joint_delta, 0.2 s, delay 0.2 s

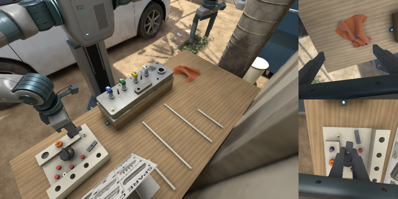R joints 96 67 -100 115 90 -85 -36, 520 -400 933, 0 0 -100, 99 -12 0, 17. L joints 102 68 -91 105 97 -98 27, 544 447 1040, 0 0 -100, -18 -98 0, 128. Torso joints 693. Base. Camera 918 -356 1482, -43 43 -79, 70 72 1

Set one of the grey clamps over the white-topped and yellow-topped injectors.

R572461535518575428594483 L490500512499497496500500 B500500500
